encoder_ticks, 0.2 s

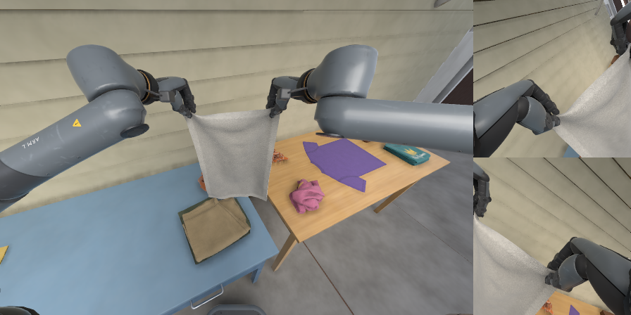R joints 93 88 -76 136 54 -53 78, 566 -102 1408, 34 18 -92, 91 19 38, 0, tips 15 37 124, 24 50 125, 6 49 125, -13 48 121. L joints 46 71 -24 135 52 -71 57, 564 138 1407, 35 -18 -92, -90 20 -39, 0, tips 17 -37 124, 24 -54 126, 6 -52 126, -13 -47 121. Torso joints 862. Base. Head 0 43. Camera 134 0 1622, 73 0 -68, 0 -100 0
3106,3050,1178,3593,2668,1448,2937,0,15,37,124,24,50,125,6,49,125,-13,48,121,2573,2860,1779,3579,2642,1240,2700,0,17,-37,124,24,-54,126,6,-52,126,-13,-47,121,862,0,0,2048,2048,2537

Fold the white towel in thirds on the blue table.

3108,3051,1179,3597,2668,1441,2942,0,20,68,110,22,32,116,6,39,120,-12,49,121,2571,2862,1782,3583,2643,1240,2701,0,20,-67,110,22,-35,116,6,-40,120,-13,-48,121,862,-12,1,1967,2048,2537
